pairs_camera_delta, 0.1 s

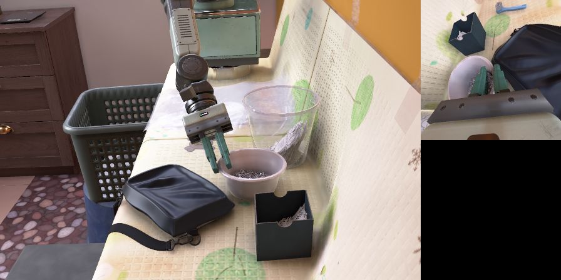R 22 49 921, 29 86 -42, -94 33 4, 17. Camera 534, -6 -89 -45

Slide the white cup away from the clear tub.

position x=+2 y=+8 z=+5 grip=-2
